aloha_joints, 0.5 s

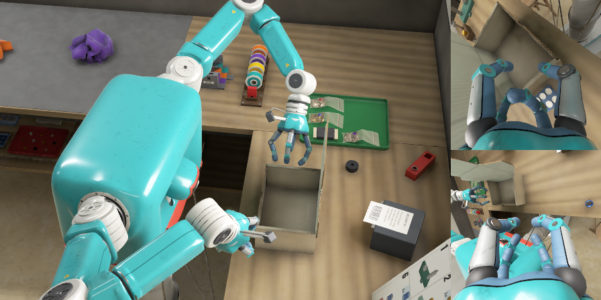R joints 115 96 -84 129 -44 62 9, 336 -205 314, 13 57 -81, -67 -55 -49, 30, tips 0 -22 123, 22 0 123, 0 21 123, -22 0 123. L joints 78 95 -91 126 -44 41 -160, 349 249 112, 2 -70 -72, -100 -3 0, 55, tips 0 34 124, 35 0 123, 0 -34 123, 17 0 79. Torso joints 419. Base. Camera 570 -1098 1454, -21 69 -69, 96 27 -1
[1.363, 1.661, -1.593, 2.204, -0.766, 0.712, -2.791, 0.44, 0.000, 0.034, 0.124, 0.035, 0.000, 0.123, 0.000, -0.034, 0.123, 0.017, 0.000, 0.079, 2.000, 1.679, -1.462, 2.244, -0.774, 1.081, 0.151, 0.23, 0.000, -0.022, 0.123, 0.022, 0.000, 0.123, 0.000, 0.021, 0.123, -0.022, 0.000, 0.123, 0.419, 0.000, 0.000, 0.000]

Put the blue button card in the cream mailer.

[1.264, 1.707, -1.656, 2.065, -0.686, 0.683, -2.972, 0.44, 0.000, 0.034, 0.124, 0.035, 0.000, 0.123, 0.000, -0.035, 0.123, 0.017, 0.000, 0.079, 1.999, 1.680, -1.463, 2.245, -0.776, 1.079, 0.150, 0.23, 0.000, -0.022, 0.123, 0.022, 0.000, 0.123, 0.000, 0.021, 0.123, -0.022, 0.000, 0.123, 0.420, 0.000, 0.000, 0.000]
